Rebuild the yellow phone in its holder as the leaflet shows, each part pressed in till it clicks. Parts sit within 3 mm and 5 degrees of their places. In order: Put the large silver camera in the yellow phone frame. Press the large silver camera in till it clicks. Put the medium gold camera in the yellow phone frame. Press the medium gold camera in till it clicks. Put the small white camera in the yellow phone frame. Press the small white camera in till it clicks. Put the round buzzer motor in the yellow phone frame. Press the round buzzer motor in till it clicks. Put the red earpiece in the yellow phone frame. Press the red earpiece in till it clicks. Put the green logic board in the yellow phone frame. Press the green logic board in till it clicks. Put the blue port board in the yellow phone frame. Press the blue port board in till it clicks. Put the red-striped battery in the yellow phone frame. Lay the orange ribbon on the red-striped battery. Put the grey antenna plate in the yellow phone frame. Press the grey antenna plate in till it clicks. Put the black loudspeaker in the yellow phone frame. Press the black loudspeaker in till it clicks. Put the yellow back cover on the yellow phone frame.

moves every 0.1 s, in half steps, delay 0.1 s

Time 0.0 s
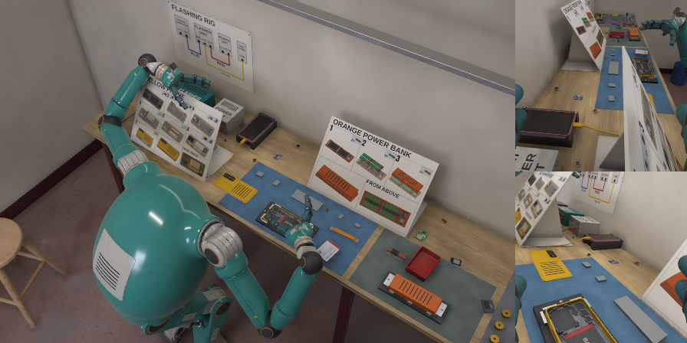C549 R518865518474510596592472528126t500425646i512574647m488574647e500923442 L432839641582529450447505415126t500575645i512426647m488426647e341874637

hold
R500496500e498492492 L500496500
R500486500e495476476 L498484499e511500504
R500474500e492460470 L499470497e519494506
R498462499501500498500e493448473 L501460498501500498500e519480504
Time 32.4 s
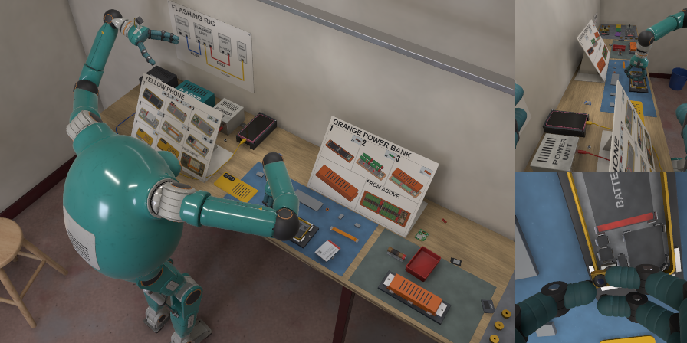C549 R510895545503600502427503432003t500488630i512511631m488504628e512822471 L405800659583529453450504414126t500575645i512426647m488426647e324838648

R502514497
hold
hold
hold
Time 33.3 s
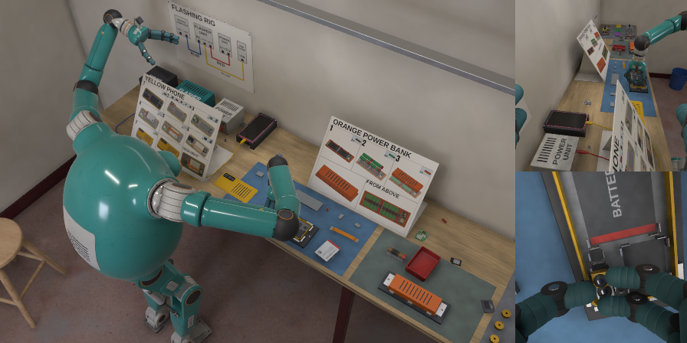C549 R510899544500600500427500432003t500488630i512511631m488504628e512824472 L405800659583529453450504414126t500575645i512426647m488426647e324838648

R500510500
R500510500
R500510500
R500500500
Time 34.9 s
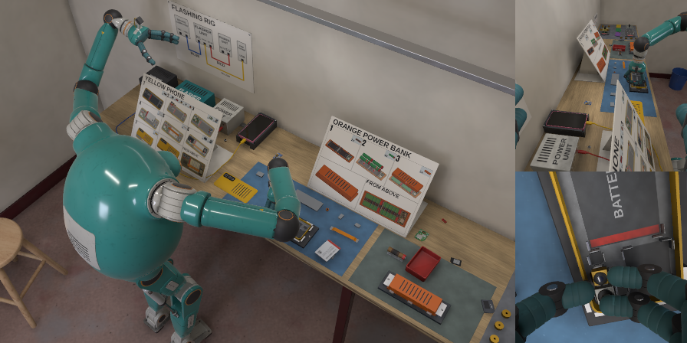C549 R510901544500600500427500432008t500485630i512514632m488507628e512825472 L405800659583529453450504414126t500575645i512426647m488426647e324838648

Rt500494500i500503499m500508502
Rt500495500m500505501
Rt500499500
Rt500502500
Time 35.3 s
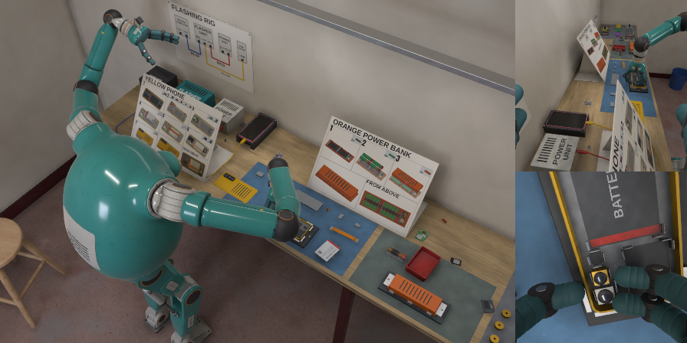C549 R510901544500600500427500432023t500478630i512518631m488517630e512825472 L405800659583529453450504414126t500575645i512426647m488426647e324838648

Rt500503500
hold
hold
R506490499495498494500
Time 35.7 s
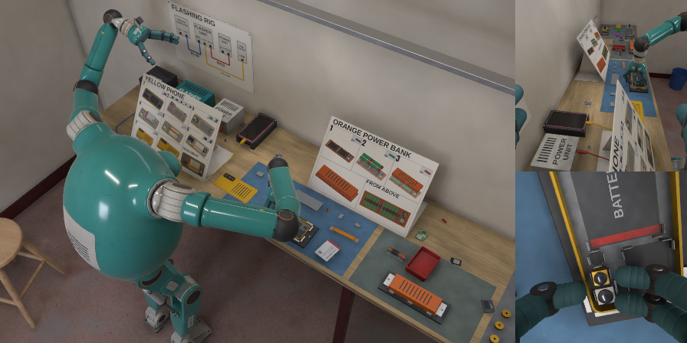C549 R510901544500600500427500432021t500480630i512518631m488518630e512825472 L405800659583529453450504414126t500575645i512426647m488426647e324838648

R510482500487496487500
R516482499475492476500
R520486499468490469500
R522488500471490468500
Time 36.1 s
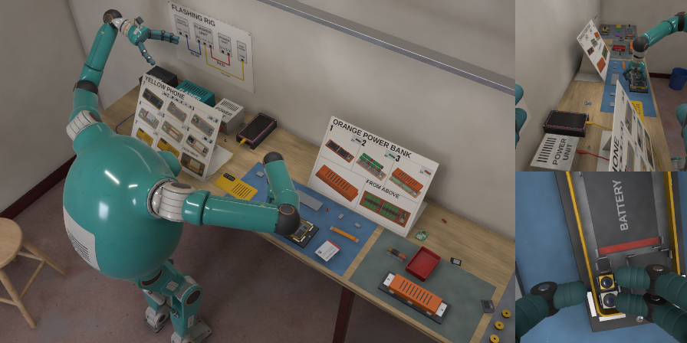C549 R513898543514598487430500429021t500480630i512518631m488518630e513824477 L405800659583529453450504414126t500575645i512426647m488426647e324838648

R517494500476492474500
R508508498486496485500
R503518499
R501520498
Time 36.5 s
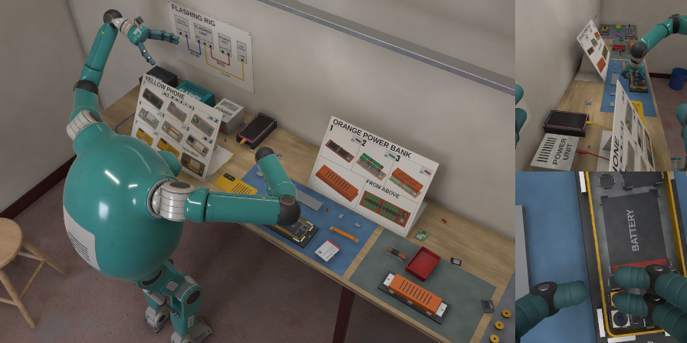C549 R517898543529592474433500426021t500480630i512518631m488518630e514827488 L405800659583529453450504414126t500575645i512426647m488426647e324838648

R500518500
R499516502
R499520502m500501502
hold
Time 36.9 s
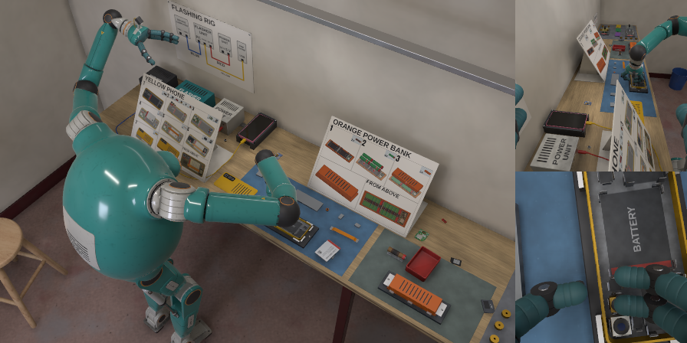C549 R517901543529592474433500426020t500480630i512518631m488517627e514828488 L405800659583529453450504414126t500575645i512426647m488426647e324838648

Rm500502505
Rm500502506
Rm500502507
hold
Rm500503508
R501512503i500499500m500504506
